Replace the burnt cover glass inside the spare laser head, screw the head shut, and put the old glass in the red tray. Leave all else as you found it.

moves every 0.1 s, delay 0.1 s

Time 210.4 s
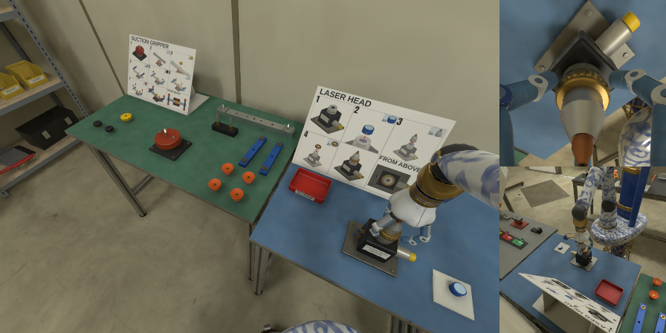C548 R593637315500600500474500403058t500464646i532518646m467519646e560538251

R500500499500499500500t500520493i474485489m527484489
Rt500527489i467481482m534480482
Ri469482483
R500499500500497499500m534483482
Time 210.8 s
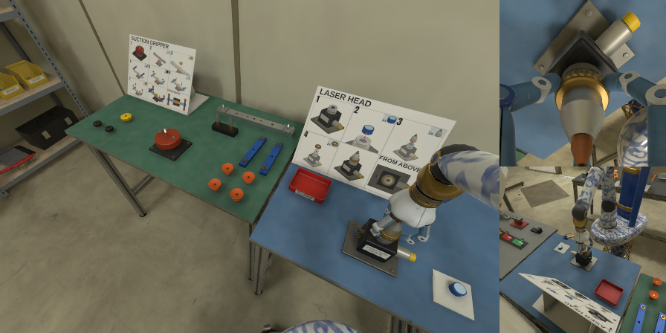C548 R593637315500600500475500403052t500466646i529516646m469516646e560538251

R500499500500485500500
R500499500500471500500
R500499500500458500500
R499499500500448500500
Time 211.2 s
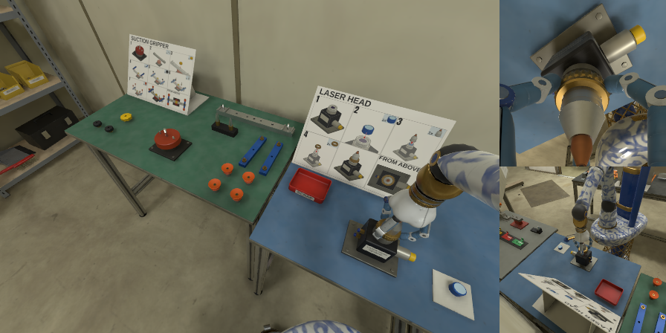C548 R593637315500600500504500400052t500467645i527517645m468516646e561538251

R499499499500443500500
R500499499501443500500
R500499499500443500500
R500499499500443500500
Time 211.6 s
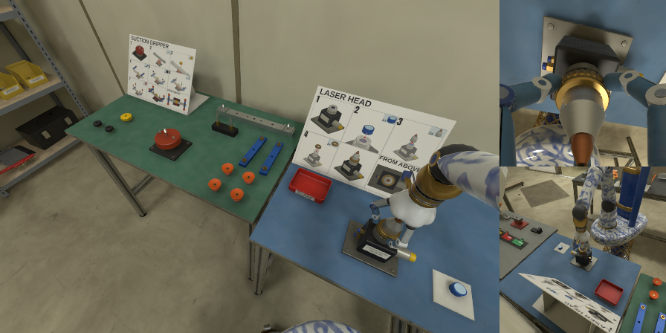C548 R593637315500600500576500435051t500466645i529516645m469517646e562538250

R500499499500444500500
R501499499500444500500
R501499499500444500500
R501499499500444501500
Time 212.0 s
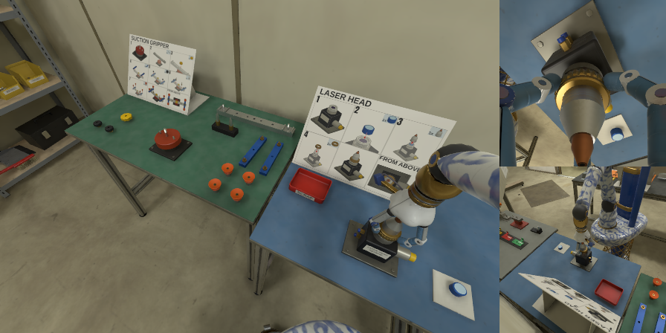C548 R593637315501600500599499514051t500466645i529515645m470517646e564538249

R501499499500443500500
R501499499500443500500
R501499499500444500500
R501499500500444500500
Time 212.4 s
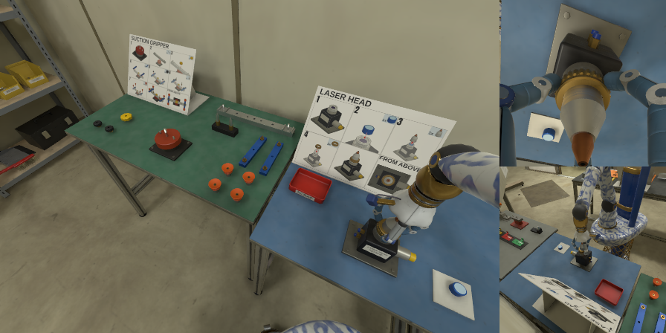C548 R593637315500600500555500583051t500467645i530515645m470517646e566538248

R501499500500444500500i468484483m532483483
R501499500500443500500
R501499500500443500500
R501499500500444500500
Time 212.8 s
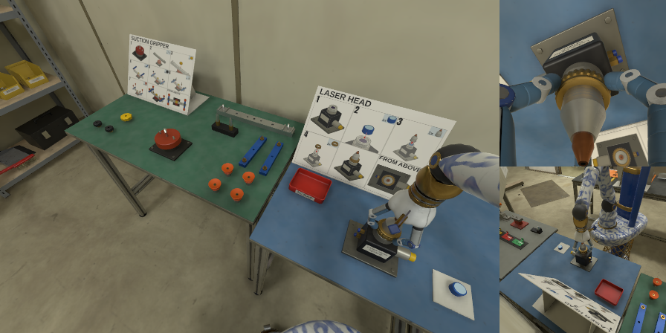C548 R593637315501600500475500597052t500467645i530516645m470518646e569538247

R501499500500444500500
R501499500500443500500
R501499500500443500500
R500499500500444500500
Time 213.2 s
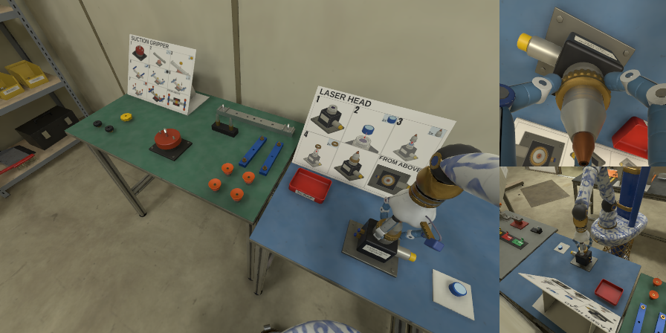C548 R593637315500600500411500546051t500467645i530516645m470518646e571539246

R500498500501444500500t500524490i467484483m532482483
R500498500501444500500
R500499500500444500500
R500499500500443500500
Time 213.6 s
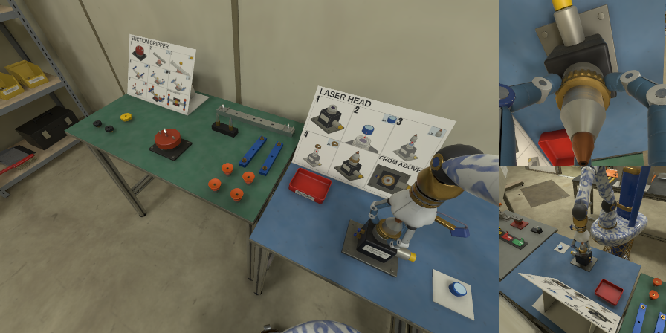C548 R593637315500600500407500464051t500467645i529516645m470517646e575539244

R500498500500443500500
R500498499500445500500
R500499499500453500500e520507493
R500499499501464500500e532513490
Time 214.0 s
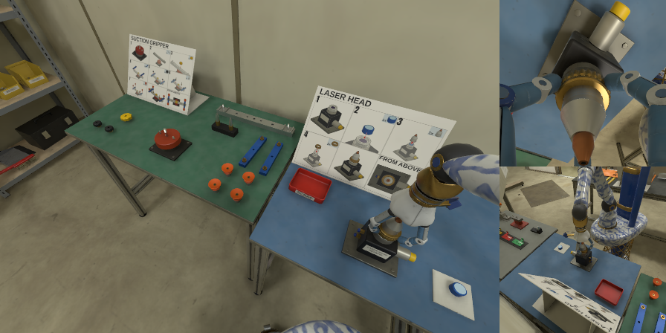C548 R593637315501600500463500407051t500467645i529516645m470517646e580541243

R500498499501480501500
R500498499500493501500e511505496
hold
hold
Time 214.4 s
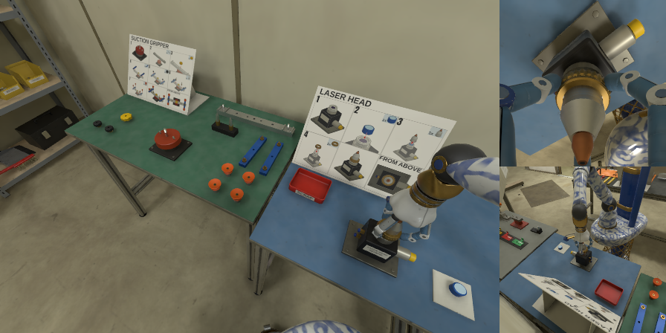C548 R593637315500600500488500401051t500467645i529516645m470517646e589545240

R500499499500500500500
hold
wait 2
Rt500521493i472486487m530486487
Rt500509497i488494496m513494496e504502498
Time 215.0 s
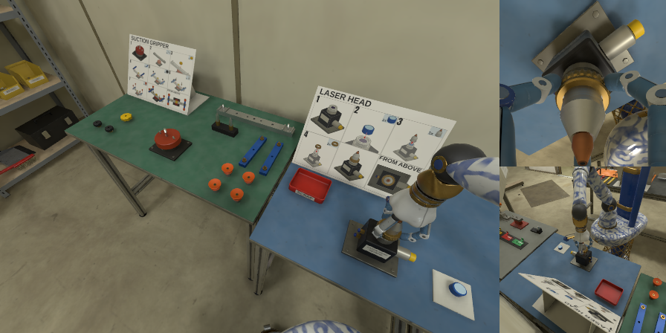C548 R593637315500600500488500401051t500467645i529516645m469517646e589545240

Rt500499500i500500501m500500501
Ri501501500m499500500
R499499500t500499500i501501500m499501500
R499499500500502500500t500499499i501501499m499501499
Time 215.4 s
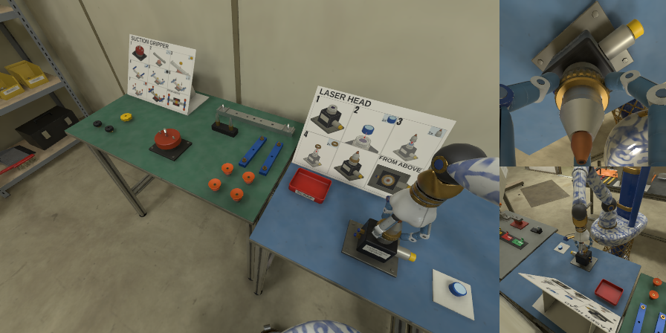C548 R593637315500600500488500401056t500464646i530517646m468518647e590546240

R499499499500514500500t500496500i504503500m497502500
R499500499500529500500t500493500i507504500m495503500
R499500500500542500500t500493501
R500500500500552500500t500496501i504502500
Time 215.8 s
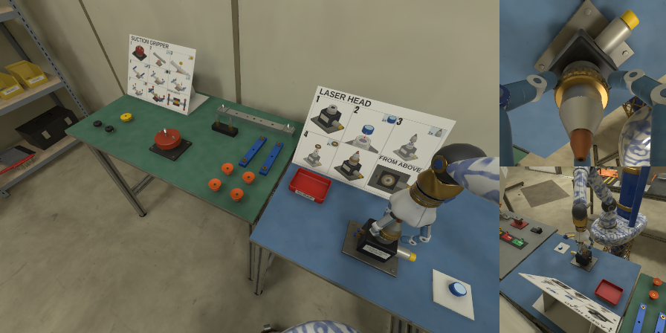C548 R593637315500600500467500405063t500461645i534519646m465519646e588544240

R500499500500556500500i501501501
R500499500499556500500
R500500500499556500500
R500500500500557500500
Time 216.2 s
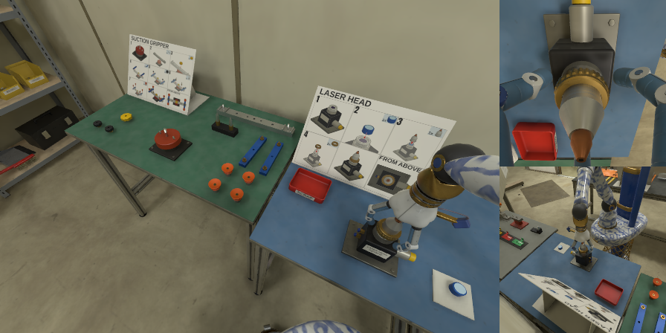C548 R593637315500600500409500458071t500456646i538522647m462521646e580541242

R500500500500557500500
R500500500500556500500
R500500500499556500500
R500499500499557500500
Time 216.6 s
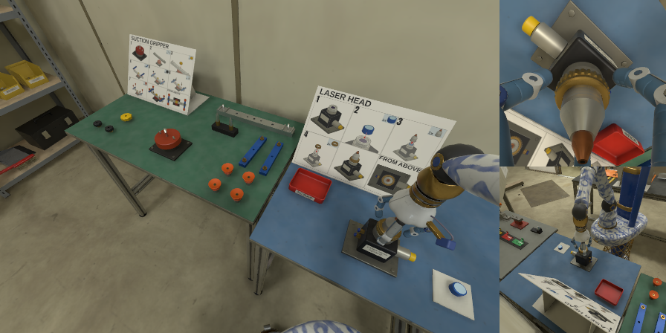C548 R593637315500600500408500540071t500457646i538522647m462521646e575539244

R500499500500557500500
R500500500500556500500
R500500500500556500500
R500500501500557500500
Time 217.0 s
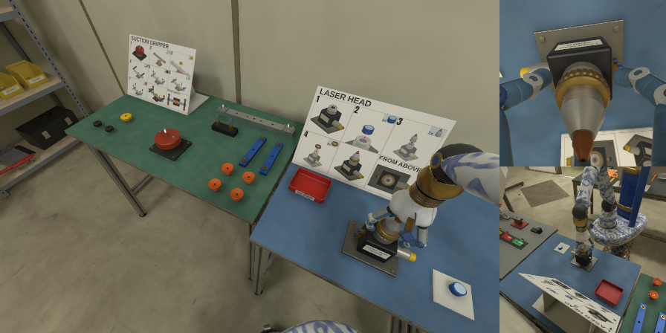C548 R593637315500600500469500595071t500457646i538522647m462521646e571539246

R500500500500557500500
R500500500500556500500
R500500500500556500500
R500499500500556500500
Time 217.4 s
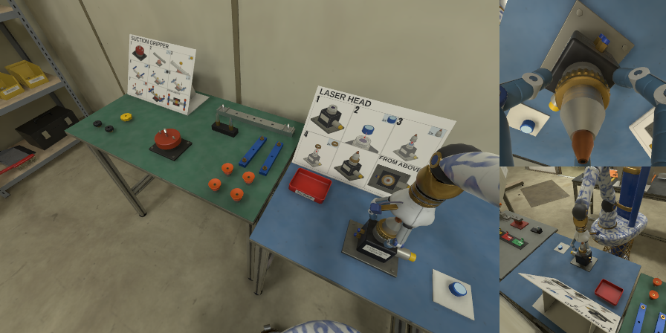C548 R593637315500600500551500586071t500457646i538522647m462521646e568538247

R500499500500557500500
R500500500500557500500
R500500500500556500500
R500500500500556500500
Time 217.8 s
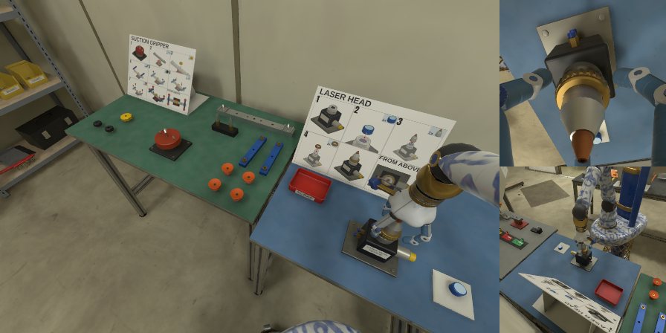C548 R593637315500600500598499519071t500457646i538522647m462521646e565538248

R500500500500557500500e499500501
R500500500500557500500
R501499499500556500500
R500499500500556500500
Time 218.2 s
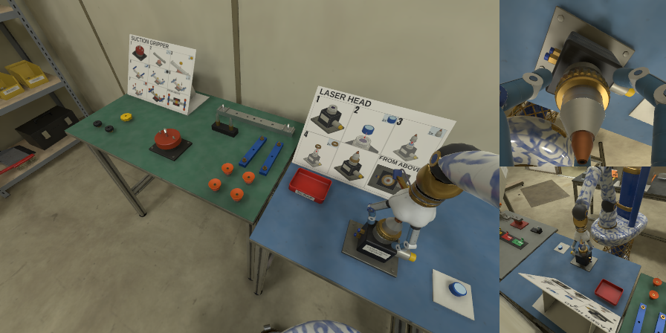C548 R593637315500600500579500439071t500457646i538522647m462521646e564538249

R500500500500557500500
R500500500500555500500
R500500500500547500500
R500500500500536500500
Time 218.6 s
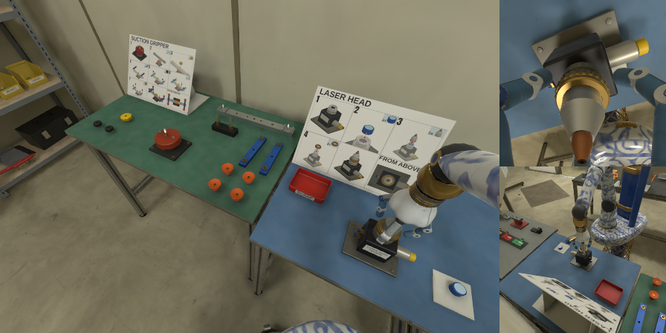C548 R593637315500600500508500400071t500457646i538522647m462521646e562538250

R500500500500521500500
hold
hold
hold
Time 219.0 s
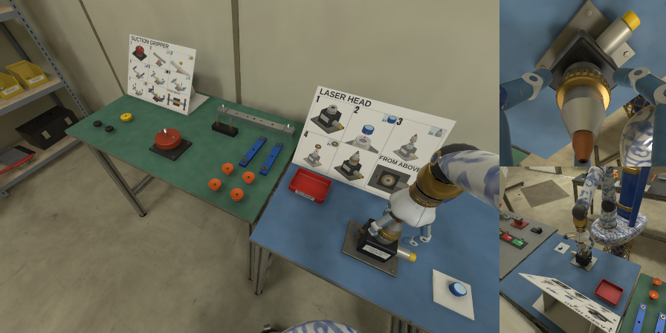C548 R593637315500600500473500404071t500457646i538522647m462521646e561538250

R500500499t500505500i495497499m505498500
Rt500511500i490494499m510495500
R501500499499499500500t500512500i490494500m510495500
Rt500507498i491495498m509495498
R500500500500499500500t500515495i481489493m520489493
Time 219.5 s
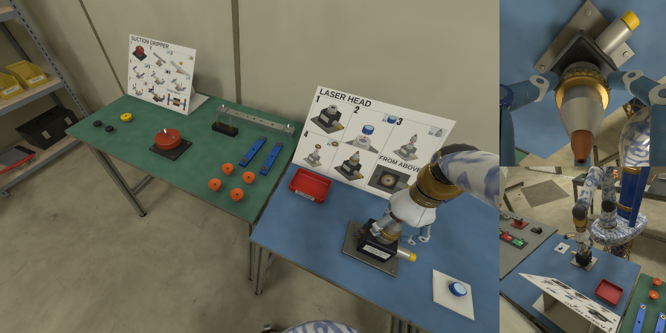C548 R593637315500600500474500403055t500464647i531518646m469518646e561538250

R500500499500497500500t500525490i469482484m531482484
R500499500500486500500t500527489i468481482m533481482
R500499500500472500500
R500499500500458500500
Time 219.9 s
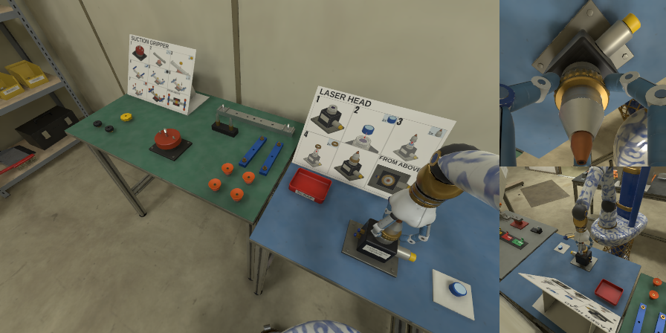C548 R593637315500600500483500401052t500466646i528517646m470516646e561538250

R500499500500448500500i469480483
R500499500500444500500
R500499499500443500500
R500499499500443501500
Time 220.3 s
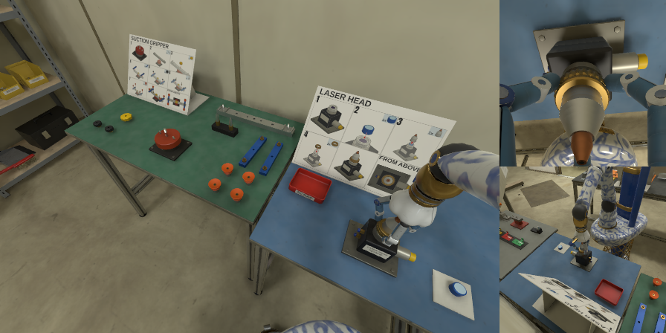C548 R593637315500600500552499415052t500466646i528517646m470516646e563538249

R500499499500443501500
R500499499500444500500
R500499499500444500500
R500499499500444501500
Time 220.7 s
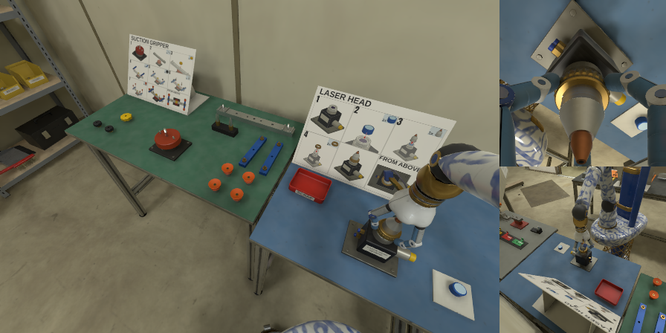C548 R593637315501600500598499482052t500466646i529517646m471517646e565538248

R500499499500444501500
R500499499500443500500
R500499499500443500500
R500499499500444500500
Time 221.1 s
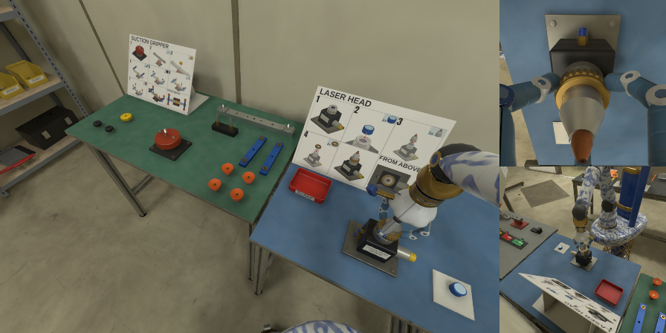C548 R593637315500600500579500562052t500466646i529517646m471517646e567538247

R500499499500444501500e509501496
R500499499500443500500i469480482m531482483
R501499499500443500500
R501499499500444500500
